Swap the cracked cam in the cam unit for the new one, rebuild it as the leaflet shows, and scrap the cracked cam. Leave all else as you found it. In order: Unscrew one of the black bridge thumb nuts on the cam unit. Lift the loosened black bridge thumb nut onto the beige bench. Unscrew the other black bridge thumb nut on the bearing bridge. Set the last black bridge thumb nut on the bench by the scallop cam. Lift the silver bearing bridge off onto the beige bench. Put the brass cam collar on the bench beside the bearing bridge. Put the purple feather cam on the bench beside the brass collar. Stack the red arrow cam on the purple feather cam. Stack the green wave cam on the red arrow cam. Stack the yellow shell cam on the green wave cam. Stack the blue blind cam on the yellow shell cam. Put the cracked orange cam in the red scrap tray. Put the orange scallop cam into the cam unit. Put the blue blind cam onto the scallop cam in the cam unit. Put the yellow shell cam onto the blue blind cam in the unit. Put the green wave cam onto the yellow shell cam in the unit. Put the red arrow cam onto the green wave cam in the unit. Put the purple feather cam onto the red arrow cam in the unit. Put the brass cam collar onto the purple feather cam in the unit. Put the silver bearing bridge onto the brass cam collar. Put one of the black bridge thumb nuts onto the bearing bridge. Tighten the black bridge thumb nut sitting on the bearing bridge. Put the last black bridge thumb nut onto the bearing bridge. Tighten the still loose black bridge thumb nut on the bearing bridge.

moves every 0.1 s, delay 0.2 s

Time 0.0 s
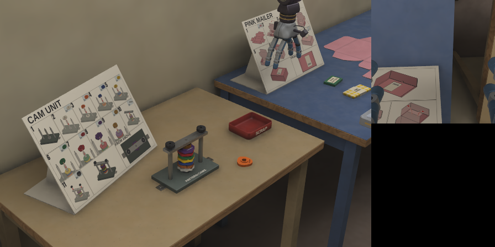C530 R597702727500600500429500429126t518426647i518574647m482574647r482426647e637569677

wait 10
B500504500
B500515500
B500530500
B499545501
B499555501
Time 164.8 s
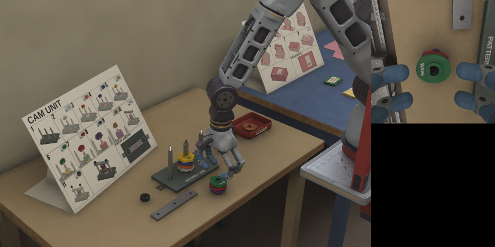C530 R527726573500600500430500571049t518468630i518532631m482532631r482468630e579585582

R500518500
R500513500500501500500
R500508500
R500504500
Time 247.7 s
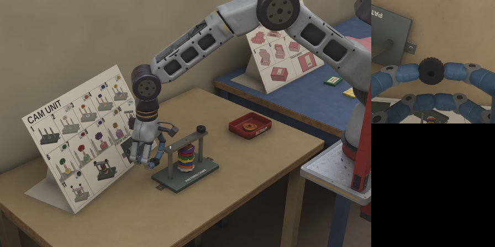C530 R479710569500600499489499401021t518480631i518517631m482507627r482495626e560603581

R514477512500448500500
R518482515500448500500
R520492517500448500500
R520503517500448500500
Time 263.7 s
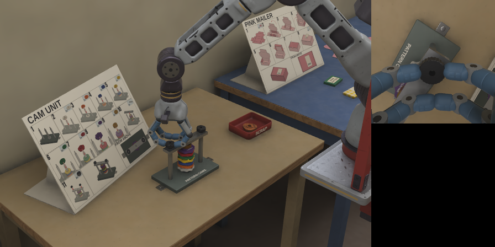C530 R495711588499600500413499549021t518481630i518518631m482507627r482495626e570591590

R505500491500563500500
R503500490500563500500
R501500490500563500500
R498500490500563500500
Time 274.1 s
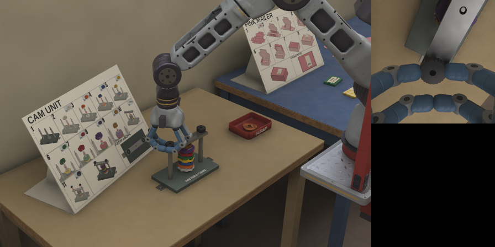C530 R490712580500600500590500456021t519482630i518519630m482506625r482493625e567594586

R496500507500551500500
R497500507500551500500
R498500508500551500500
R500500508500551500500
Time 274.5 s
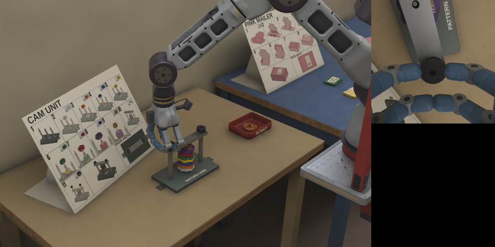C530 R488712583500600500529500404021t519482630i518519630m482506625r482493625e566595588

R501500508500551500500
R502500507500551500500
R504500507500551500500
R505500506500551500500
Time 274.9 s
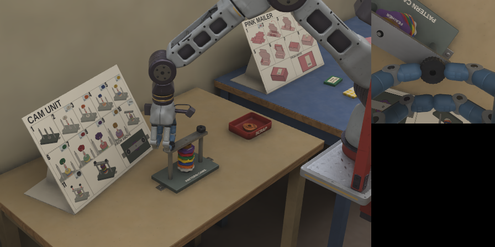C530 R488712586500600500466500406021t519482630i518519630m482506625r482493625e566595589

R506500505500551500500
R507500503500551500500
R507500502500551500500
R508500501500551500500
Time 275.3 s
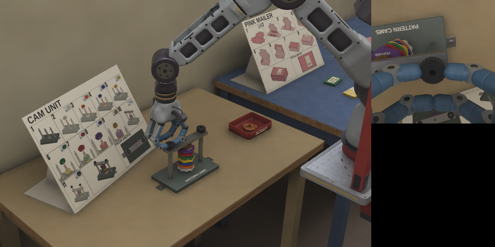C530 R491712589500600500408499460021t519481630i518519630m482506625r482493625e568594591

R508500499500551500500
R507500498500551500500i501481490
R507500497500551500500i501481490
R506500495500551500500i501481490
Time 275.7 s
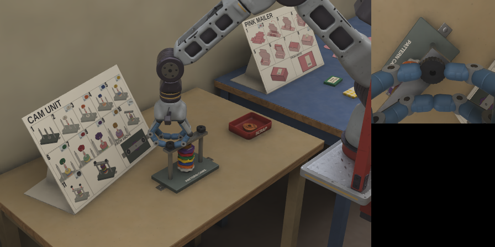C530 R494712589499600500405499531021t519481631i518519630m482506625r482493625e570592591

R505500494500551500500t499512493i501481489
R504500493500551500500i502481489
R503500492500552500500i502481489
R502500492500552500500i502481490
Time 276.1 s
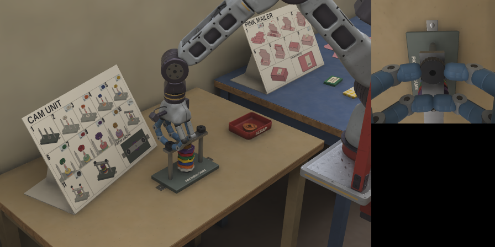C530 R496712586499600500450500586021t518482630i518519630m482506625r482493625e571590589

R501500492500551500500i502480489
R499500492500551499500i502480489
R498500492500551499500i502480489
R500500502500490500500i502480489
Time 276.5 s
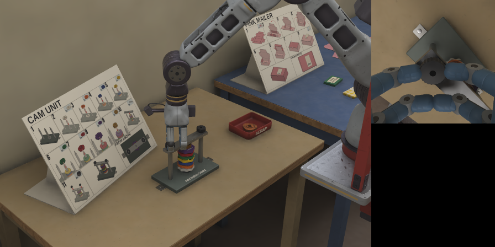C530 R497712583500600500520500598022t518481630i518519631m482506625r482493625e571590588

R502500505500469501500i501480489
R501500504i501480489
Ri501481489
Ri501480489
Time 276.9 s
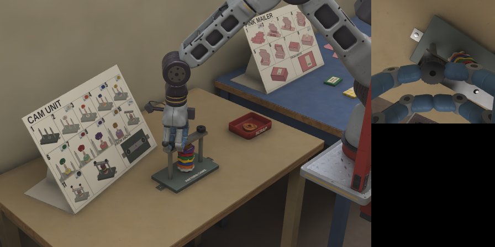C530 R497712584499600500511500599021t518482630i518519631m482506625r482493625e571590588

Rt500508496i501486493m500496498r500504498
Rt500502499i500495498m500499499r500501499
Rt500499500i500500501m500501500r500499500
Ri500501500
Rm500501500r500499500
Rt500499499i500501499m500501500r500499500
Rt500497499i500503499m500503500r500497500
Rt500493500i500507499m500511502r500489502
Rt501493501i500508500m500515504r500485504
Rt501497500i500505500m500514504r500486504
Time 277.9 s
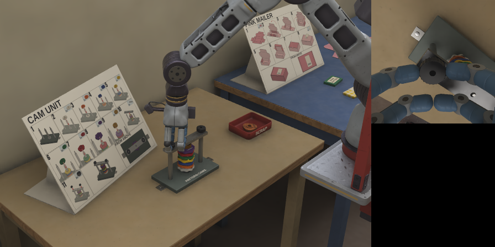C530 R497712584499600500511500599031t518476630i518523630m482511626r482489626e571590588

Ri500501500m500509503
Rt500501500i500498500m500505502
Rr500498501
hold
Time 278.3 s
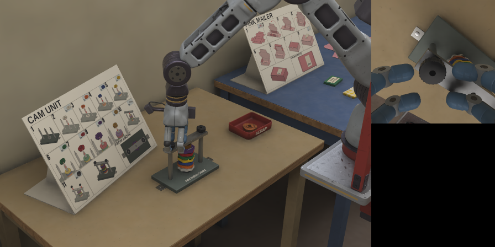C530 R497712584499600500511500599038t519473630i518527631m482524630r482476630e571590588

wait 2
R500490500
R501480500t500499500i500502500m500502500r500498500
R508468501t500496500i500505500m500505500r500494500
R517463502500500499500t500492503i500508503m500509503r500491503
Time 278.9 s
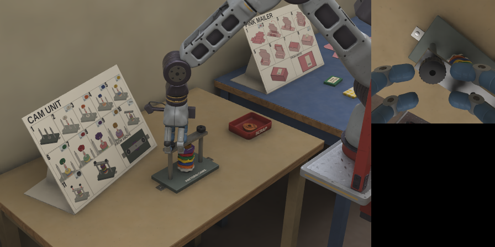C530 R497708584499600500511500599037t518473631i518526630m482526631r482474630e573588588

R528458503t500490508i500510508m500511508r500489508
R534460503
R533464503
R527473503
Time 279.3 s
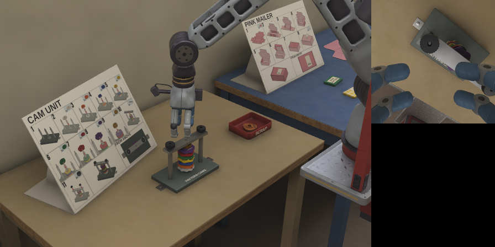C530 R505694585499600500511500599055t518464636i518535636m482536636r482464636e588578589

R516485502
R506494501
hold
R500500500
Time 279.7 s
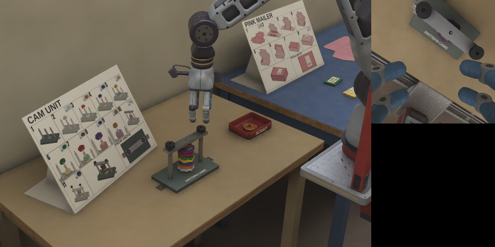C530 R515684586499600500511500599059t518463639i518538638m482538639r482462638e597574590

hold
hold
hold
hold
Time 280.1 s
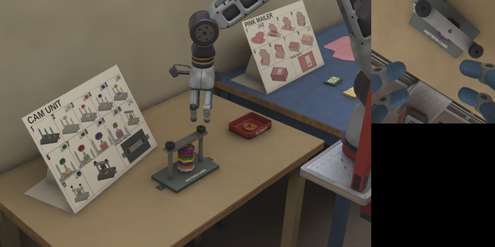C530 R515684586500600500511500599059t518462639i518538638m482538639r482462638e596574590

hold
hold
hold
hold
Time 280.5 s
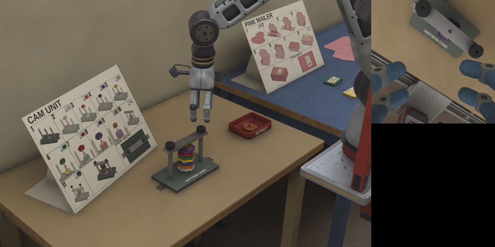C530 R515684586500600500511500599059t518462639i518538638m482538639r482462638e596574590

done
